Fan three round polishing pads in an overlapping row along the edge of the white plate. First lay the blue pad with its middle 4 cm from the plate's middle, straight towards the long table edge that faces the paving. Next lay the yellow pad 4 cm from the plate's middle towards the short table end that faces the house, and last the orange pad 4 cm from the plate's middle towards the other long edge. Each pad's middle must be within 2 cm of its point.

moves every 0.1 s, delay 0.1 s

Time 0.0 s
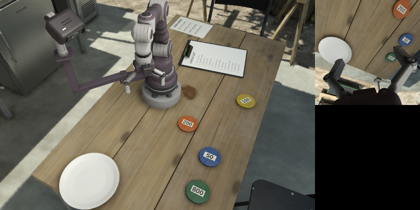C549 R486635384500600500595500531092e495597430

hold
R503502499501497500500
R507506498503492501500
R514512496506484503500
R521519494509475505500
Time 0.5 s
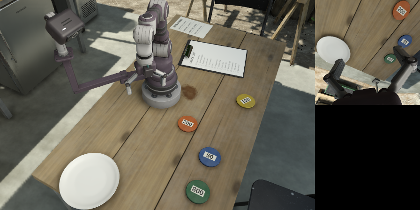C549 R487636384499600502594500535092e495598429

R527524492512468507500
R530527491513465508500
R531528491512463510500
R531528491511463511500
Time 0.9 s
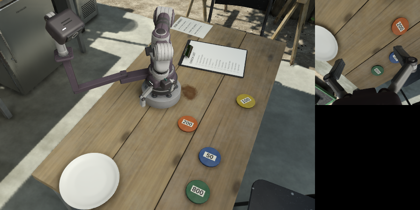C549 R496643381489599513576500565092e500600423

R532529490509462512500
R532529490508462513500
R532529490507462514500
R532529490505462515500
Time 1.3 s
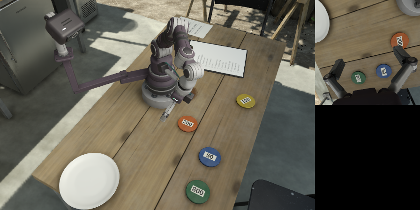C549 R506653378469594514542500591092e510605417

R532529489503462515500
R532530489502462515500
R532530489500462515500
R532531489498462516500
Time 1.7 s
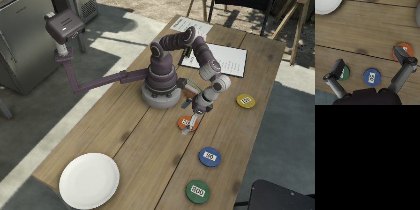C549 R517663375450586500500500600092e523613417

R532531489496462515500
R532532489495462515500
R533532489494462514500
R533533488492462513500
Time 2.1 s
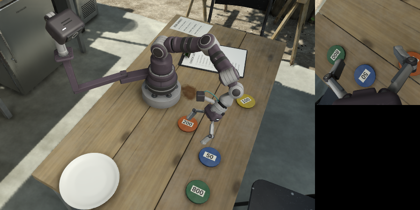C549 R527673371441576473458500591092e537624423

R530531489492466511500
R525528491492471509500
R521524492493476507500
R519522493493479505500e504542516
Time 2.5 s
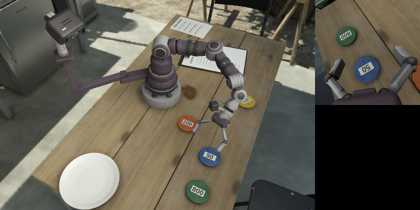C549 R536683368447565445428500569092e544637433

R516523494494482504500e498549509
R513524497495485503500e494549505
R508520500e494534502
R504511500499495501500
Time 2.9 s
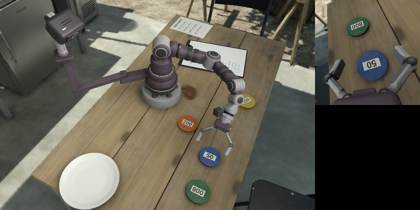C549 R542691366457558431415500553092e545652437

R501504500
hold
hold
hold
R500511501
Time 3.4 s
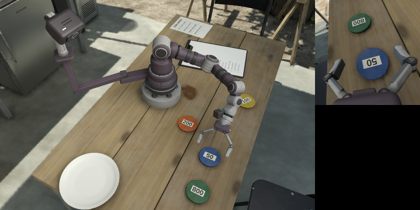C549 R542692366458557429414500551092e544656437

R500521501
R500527501
R500525500
R500519500
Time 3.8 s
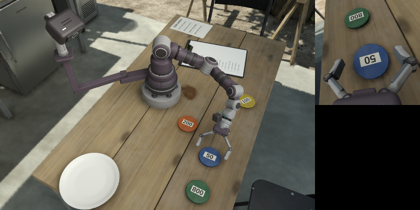C549 R542699366458557429414500551092e543658436

R500514500500500500460
R500509500500500500460
R500505500500500500460
R500502500500500500460
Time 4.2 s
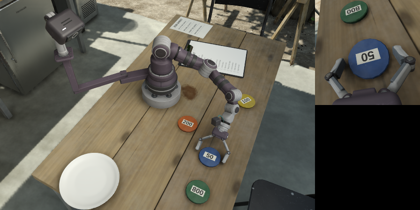C549 R542703366458557429414500551086e542660435

R500501500500500500460
R500500500500500500490
R500500500500500500490
R500498500500500500490
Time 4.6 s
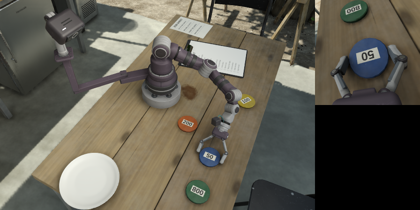C549 R542703366458557429414500551076e542660435

R499493499500500500490
R500482499500500500490
R500473500500500500490
R500476500
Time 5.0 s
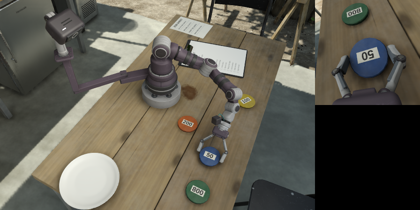C549 R542700366458557429414500551074e542659436

hold
hold
hold
hold
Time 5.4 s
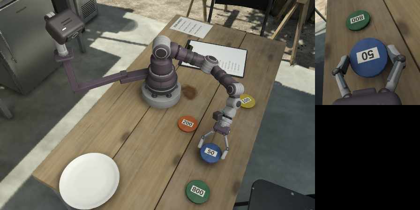C549 R542695366458557429414500551073e543657437

R493492498e498507500
R484485496500499500500e495514501
R466478490500498499500e492521502
R451477484500496499500e493517501
R437479481499495498500e495512499
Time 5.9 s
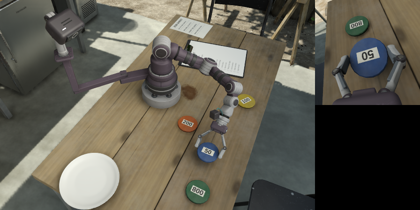C549 R538692365459557429414500550073e542660437

R428482481498494499500e497503493
R422486481498494500500e499494483
R420489480498494501500e499483469
R419493480499494501500e494473455
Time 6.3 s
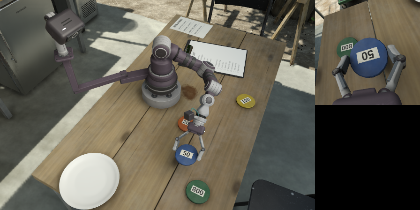C549 R516686358465558426410503544073e541663436

R420496480499494500500e484467443
R420499480499494500500e470471437
R421501479498494500500
R421505479498494499500
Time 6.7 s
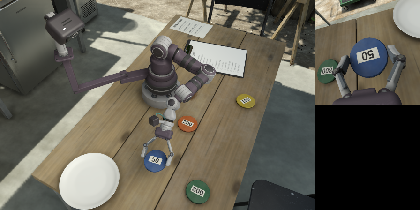C549 R491684351471558424407503538073e537654419

R421508479498494499500
R423515479499495499500
R426521480499495499500
R439527484499496499500
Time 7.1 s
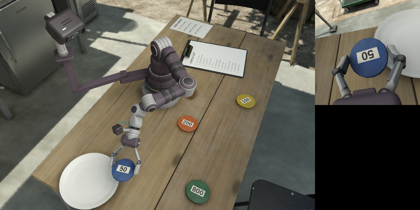C549 R465686344477557421405505531073e516652401

R454530488499497499500
R473528493
R486524496
R495518498
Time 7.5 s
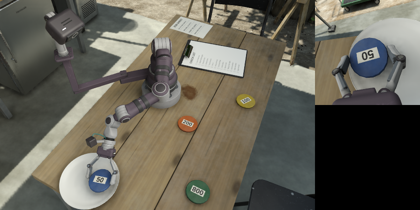C549 R448695339481556420404505527073e496655399

R499512499500500500514
R500508499
hold
hold
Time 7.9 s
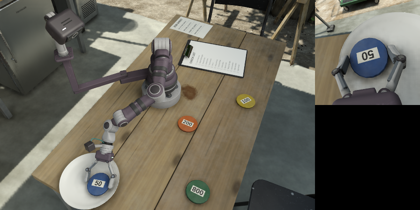C549 R447700339480556420404505527076e494657399

hold
hold
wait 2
R502489500500499500505
R508478499500498500500
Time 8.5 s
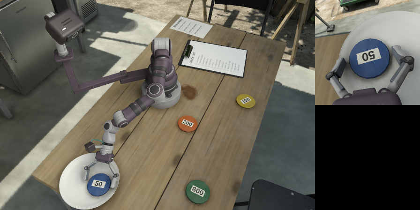C549 R447700339481556420404505527087e493657399

R528468497500494500500
R550466495499490500500
R569470495499485500500
R580476497499483500500
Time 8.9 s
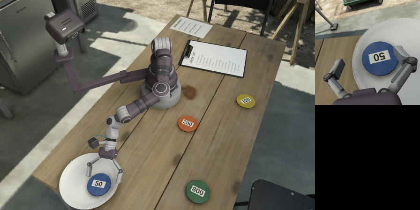C549 R454692338485556419403505522092e500654398

R585482501499482501500
R587487505499481501500e551496518
R587491511499481500500
R587494516499481500500
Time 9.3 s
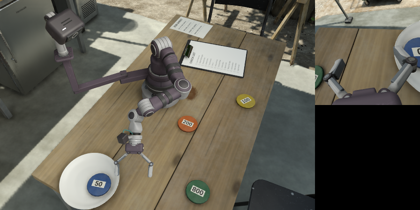C549 R480685338499555417400504504092e517653402

R586495521499481500500
R585497525499481500500e542494537
R583498530500480500500e538493541
R581500535500480500500
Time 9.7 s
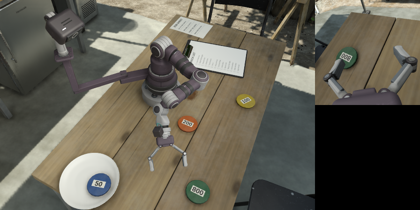C549 R508683344516554417402504483092e532652413

R579501540500480500500
R576501542499481500500e525493555
R565501540499483500500e519478547
R553502536499486500500e510453532
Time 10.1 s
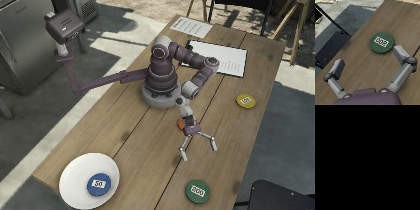C549 R533683356533553422407503463092e543650429

R544503533500487500500e500436517
R544504536500487500500e491431508
R551504545500484500500e484437506
R557503555499482500500e482448507
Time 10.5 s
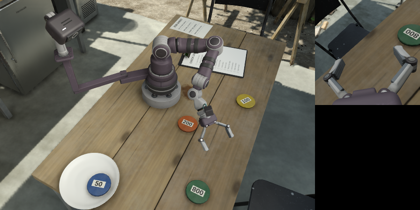C549 R549684368544553428414503449092e545633437

R560502563499480500500e484462508
R558503568498479500500e488476509
R553504571499479500500e494487509
R548506574499479499500e499496508
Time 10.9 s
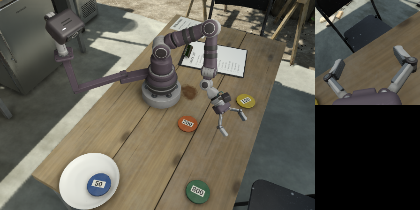C549 R567685387558552438426501433092e539619440

R544508577499479499500e502503508
R539510579499479499500e506509507
R533512580499479499500e509515507
R525514573500480499500e510518505
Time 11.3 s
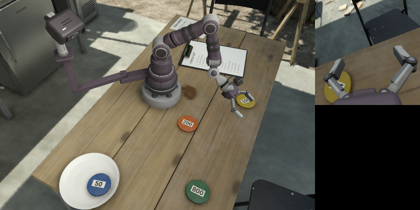C549 R582687411571551452444500417092e539618443

R517516559500484499500e510521504
R510515540500489500500e508518502
R505511522500494500500
hold
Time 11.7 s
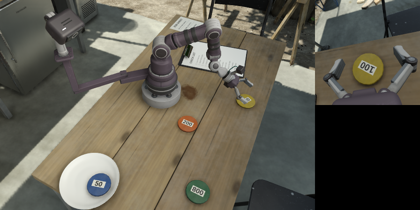C549 R589691432580550466461499408092e542624445

hold
hold
hold
R499511500e504511496
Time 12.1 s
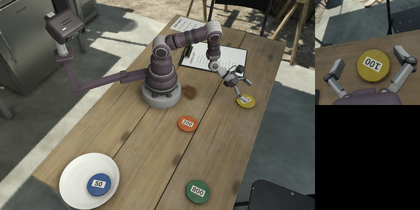C549 R589692434580550467463500407092e543626445

R499522500e507522493
R499528500e508529490
R499527500e506528490
R499520500e503521491
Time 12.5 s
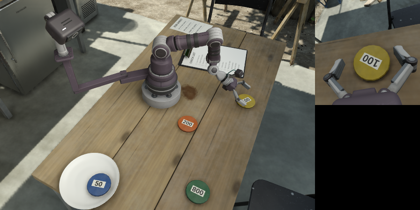C549 R589699434580550468463500407092e545631443

R500514500500500500460e502515492
R500508500501500500460e501509493
R500505500501500500460e500505494
R500502500500500500460e500502496
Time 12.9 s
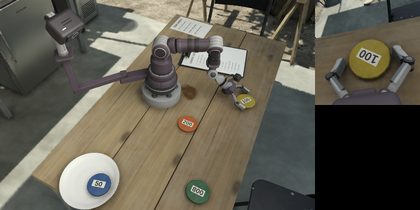C549 R589703434580550468463500407085e546637440

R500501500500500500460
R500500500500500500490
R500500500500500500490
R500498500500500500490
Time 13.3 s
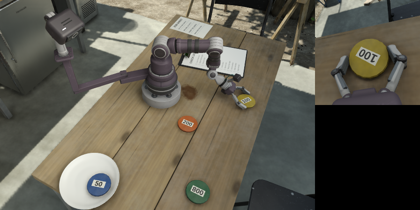C549 R589703434580550468463500407075e546638439

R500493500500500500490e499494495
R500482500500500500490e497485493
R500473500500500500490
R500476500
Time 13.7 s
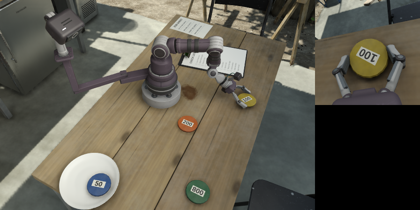C549 R589700434580550468463500407072e545636438

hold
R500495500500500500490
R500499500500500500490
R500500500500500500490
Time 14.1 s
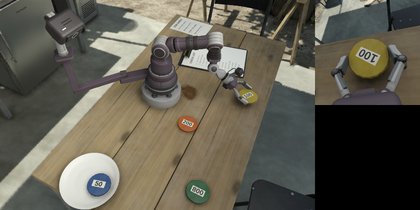C549 R589695434580550468463500407076e544631437

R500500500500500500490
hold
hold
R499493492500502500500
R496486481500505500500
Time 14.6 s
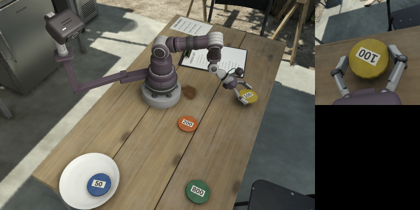C549 R589695434580550468463500407077e544631437

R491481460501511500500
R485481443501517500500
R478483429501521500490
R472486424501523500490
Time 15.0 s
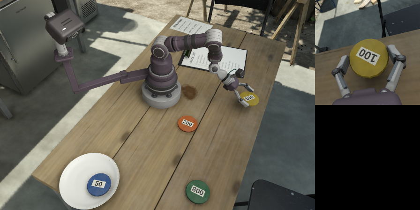C549 R587690424577551461454501411074e541625433

R466488423501523499490e475483467
R461490424501523499500
R456492426501522499500
R453493429501522500500
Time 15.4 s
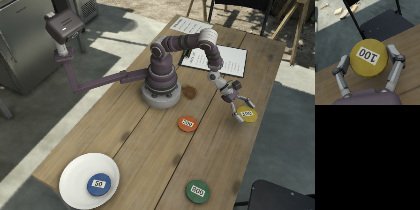C549 R577686400565551444433503425072e534619423

R449494432501521500500
R445495435501521500500
R441496437501521499500
R438497441501521499500
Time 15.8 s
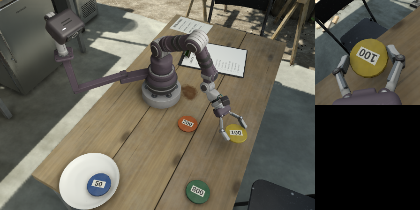C549 R561684377550552430418504444072e524616415

R435497444501521499500e476498487
R433498448501520499500e485500491
R430498452501520499500e492503494
R427499455501519499500e498507493
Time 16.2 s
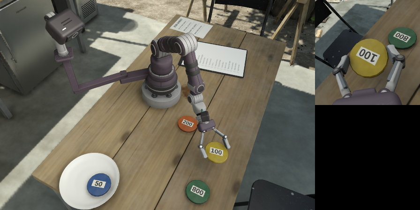C549 R541683358533552421407506464072e516615410

R425499459501519500500e498512491
R423500463501519500500e496515488
R422501468501519500500e488516485
R420502472500520499500
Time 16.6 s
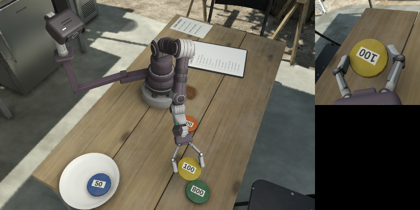C549 R517683343516553417401507485072e514618407

R419503476500520499500
R418504480500519499500
R417505484501519499500
R416506488501519499500
